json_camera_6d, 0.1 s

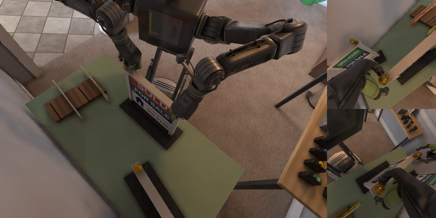R -155 -200 727, -42 29 86, 85 46 26, 41, tips 15 19 124, 24 74 125, 7 75 125, -10 40 66, -21 39 60. L 73 -1 656, 17 22 96, 73 -68 2, 41, tips 15 -19 125, 24 -75 126, 7 -75 126, -10 -40 66, -21 -39 59. Base. Camera 961, 10 -43 -90
{"right": {"position": [-0.155, -0.200, 0.727], "rotation": [0.320, -0.840, 0.438, 0.850, 0.459, 0.260], "gripper": 0.041, "thumb": [0.015, 0.019, 0.124], "index": [0.024, 0.074, 0.125], "middle": [0.007, 0.075, 0.125], "ring": [-0.010, 0.040, 0.066], "little": [-0.021, 0.039, 0.060]}, "left": {"position": [0.073, -0.001, 0.656], "rotation": [-0.657, -0.702, 0.273, 0.735, -0.678, 0.025], "gripper": 0.041, "thumb": [0.015, -0.019, 0.125], "index": [0.024, -0.075, 0.126], "middle": [0.007, -0.075, 0.126], "ring": [-0.010, -0.040, 0.066], "little": [-0.021, -0.039, 0.059]}, "base": [0.000, 0.000, 0.000]}

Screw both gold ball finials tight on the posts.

{"right": {"position": [-0.156, -0.200, 0.728], "rotation": [-0.142, -0.901, 0.411, 0.893, 0.063, 0.446], "gripper": 0.041, "thumb": [0.015, 0.018, 0.124], "index": [0.024, 0.073, 0.125], "middle": [0.007, 0.075, 0.125], "ring": [-0.010, 0.040, 0.066], "little": [-0.021, 0.039, 0.060]}, "left": {"position": [0.073, -0.002, 0.656], "rotation": [-0.925, -0.371, 0.083, 0.378, -0.919, 0.110], "gripper": 0.041, "thumb": [0.015, -0.019, 0.125], "index": [0.024, -0.074, 0.126], "middle": [0.007, -0.075, 0.125], "ring": [-0.010, -0.040, 0.066], "little": [-0.021, -0.039, 0.059]}, "base": [0.000, 0.000, 0.000]}
